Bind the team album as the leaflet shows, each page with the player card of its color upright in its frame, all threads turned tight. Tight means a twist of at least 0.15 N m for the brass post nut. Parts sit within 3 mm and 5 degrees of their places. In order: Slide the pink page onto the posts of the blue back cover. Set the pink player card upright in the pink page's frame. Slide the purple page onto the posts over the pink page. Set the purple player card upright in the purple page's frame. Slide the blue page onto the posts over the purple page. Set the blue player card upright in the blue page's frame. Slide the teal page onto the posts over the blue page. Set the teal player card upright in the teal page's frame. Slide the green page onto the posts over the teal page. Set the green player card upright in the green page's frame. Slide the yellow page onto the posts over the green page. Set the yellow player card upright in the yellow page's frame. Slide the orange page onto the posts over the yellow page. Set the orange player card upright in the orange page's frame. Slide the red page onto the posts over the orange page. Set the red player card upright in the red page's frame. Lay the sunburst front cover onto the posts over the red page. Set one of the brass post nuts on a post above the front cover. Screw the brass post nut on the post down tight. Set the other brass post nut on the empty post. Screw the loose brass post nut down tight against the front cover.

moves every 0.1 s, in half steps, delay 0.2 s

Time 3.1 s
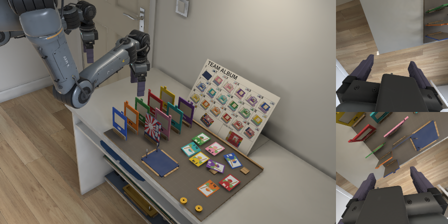C537 R489695554500600500540500408094e452649474 L427690601500600500539500408094e355643545

B521463578
B520465575
B519466573
B518467570
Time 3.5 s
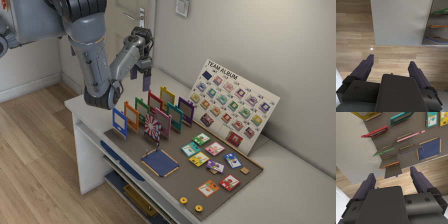C537 R491695563500600500561500421094e474649475 L419690593501600500561500420094e362643521

B518468567
B517470563
B515472560
B514473556
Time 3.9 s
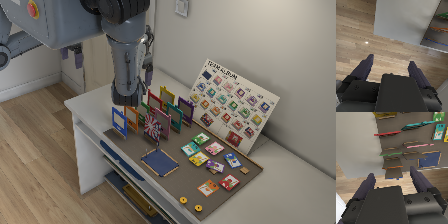C537 R490695570500600500576500435094e492649481 L413690584500600500576500435094e373643503

B513475552
B512477548
B511480543
B510482538
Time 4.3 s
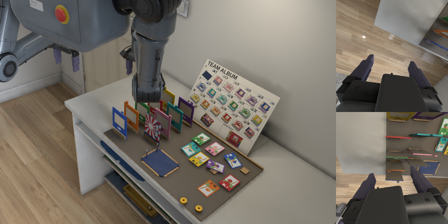C537 R489695576500600500586500449094e505649488 L411690577500600500586500449094e384643490

B508484533
B507487528
B505489522
B504492517
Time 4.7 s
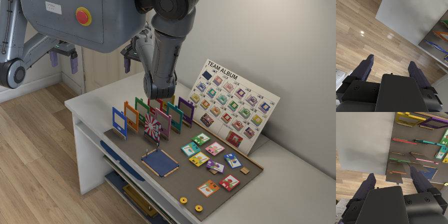C537 R487695580500600500591500459094e512649494 L409690571500600500591500459094e392643483

B503494512
B502497507
hold
hold
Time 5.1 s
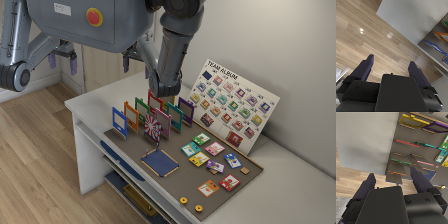C537 R486695581500600500593500464094e515649496 L409690569500600500593500464094e395643480

hold
hold
hold
R503500503504500499500
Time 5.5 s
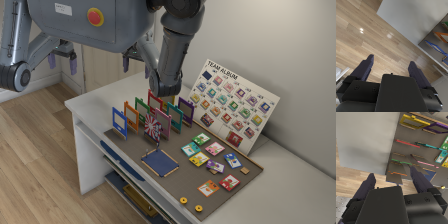C537 R486695581500600500593500464094e515649496 L409690569500600500593500464094e395643481

R509498507507502495500
R517494510512502491500
R520492513518502491500
R522492513522502489500
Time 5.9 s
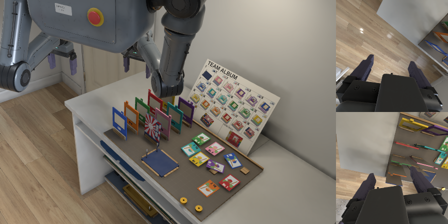C537 R488694583504600505593498463094e519649496 L409690569500600500593500464094e395643481

R521490511523500489500e551500493
R520490507527500492500e558498490
R516494498528498493500e571496489
R512496487526496496500e579490488
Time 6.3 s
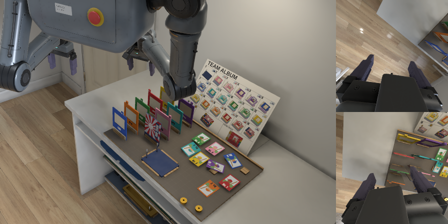C537 R492692585512596524593498462094e531649494 L409690569500600500593500464094e395643481

R509500473522496502500e582486485
R508508454517494506500e585478482
R510518434510492509500e589474480
R514524415503492512500e587468476
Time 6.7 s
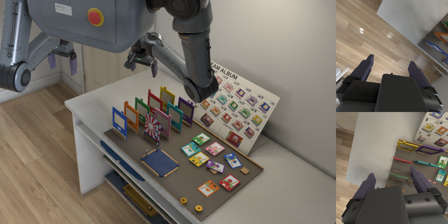C537 R494693579510591541594504466094e550646492 L409690569500600500593500464094e395643481

R520530398494494513500e584464473
R528532381487496511500e579462471
R537530371480500510500e572460470
R543528365476502510500e566456470
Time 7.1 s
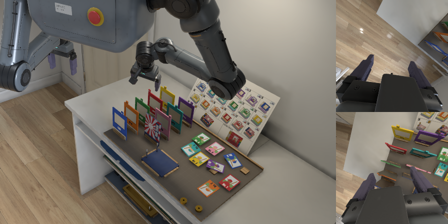C537 R499698557501592539595512470094e569637487 L409690569500600500593500464094e395643481

R550522364472504507500e560454472
R555516367471508503500e549458472
R555510377470510501500e542460475
R550504392474510499500e533464480
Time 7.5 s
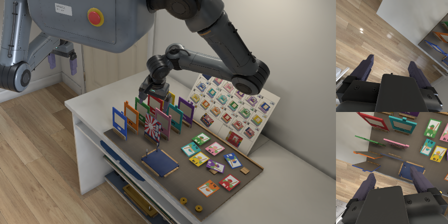C537 R510703527497598521593510465094e583627480 L409690569500600500593500464094e395643481

R544498410477508496500e526470485
R534496428481508497500e519478488
R524496452487506499500e512484493
R515498473493504498500e507492497
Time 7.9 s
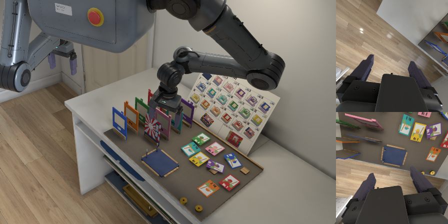C537 R520703506499600504590502458094e589620476 L409690569500600500593500464094e395643481

R505500491497502499500e500498500
hold
hold
hold
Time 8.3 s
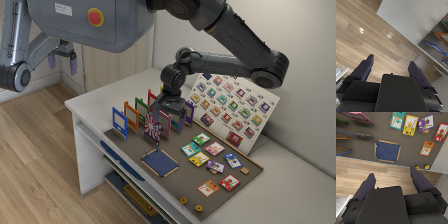C537 R522702502500600500590500456094e590618475 L409690569500600500593500464094e395643481

hold
L504500500
L512500504502500499500
L526500507
L540498510503500497500
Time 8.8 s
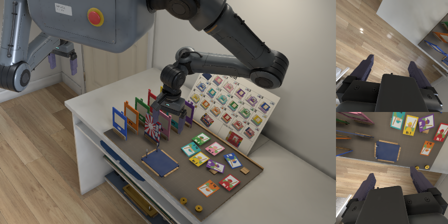C537 R522703503500600500590500456094e590618475 L410690570500600501593500464094e395643481

L554498511504500494500
L566496509504498494500e505506513
L578494508506498493500
L592494505505500491500
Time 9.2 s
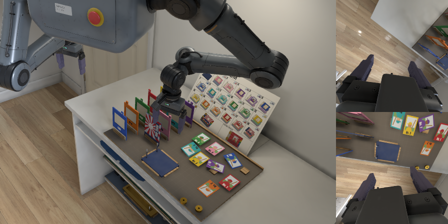C537 R522702503500600500590500456094e590618475 L422690572503600503593498464094e394644484

L602492496505500490500e499510524
L609490487506500487500e502508521
L615490474506500487500e498508522
L618488462503500486500
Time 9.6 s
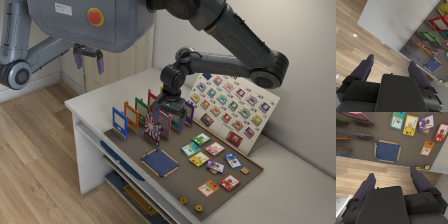C537 R522703503500600500590500456094e590618475 L444688571511599508593493464094e392646490

L619486447500500485500
L615486431499500486500e495506530
L609488416499502486500e497506529
L601488407498504484500
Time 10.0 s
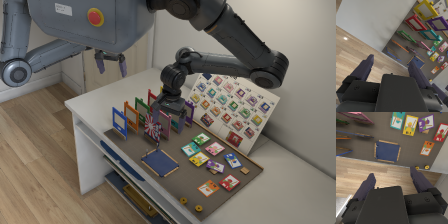C537 R522702503500600500590500456094e590618475 L469685560520598509592485464094e389648498

L582490403497506486500
L565492403496508489500
L548498408499512492500
L528506418502514495500
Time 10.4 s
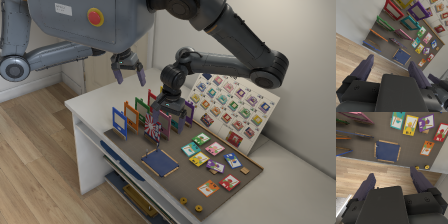C537 R522703503500600500590500456094e590618475 L488683539529595507589476461094e387649509

L507514431504514499500
L491520439503514501500
L476528449503512503500
L460536458505510507500
